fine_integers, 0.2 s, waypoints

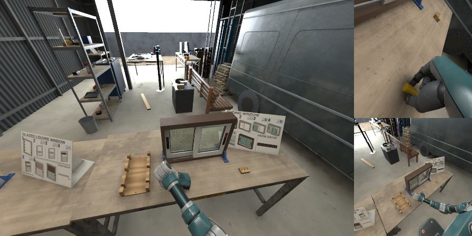R 476 -96 16, -9 -1 -100, 12 -99 -1, 5, tips 15 33 125, 15 64 126, 6 44 74, -10 40 66, -22 39 60. Base. Head -8 35. Camera 140 -14 750, 81 -11 -57, -14 -99 0
47586,-9648,1569,-31321,-1961,1368,529,1528,3350,12474,1520,6395,12582,612,4362,7400,-989,4048,6588,-2158,3866,5969,0,0,0,-1410,6101

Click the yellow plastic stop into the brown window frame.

47588,-9612,1817,-31314,-1963,1377,0,1528,3899,12275,1570,5798,12382,603,4371,7371,-993,4058,6555,-2097,3912,5867,-2,4,0,-1396,6107
